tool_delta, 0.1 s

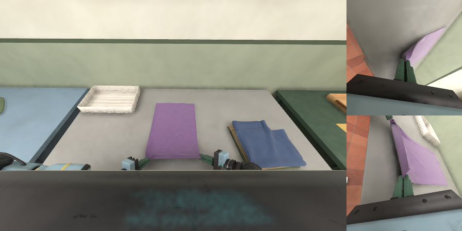R 143 579 213, -71 50 50, 1 -71 71, 2. L -135 585 196, 46 57 68, 1 -77 64, 3. Base. Head 0 50. Camera 628, 0 77 64, 100 0 0

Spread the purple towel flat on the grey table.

R499489499500500500498 L500487499501500502497 B500500500
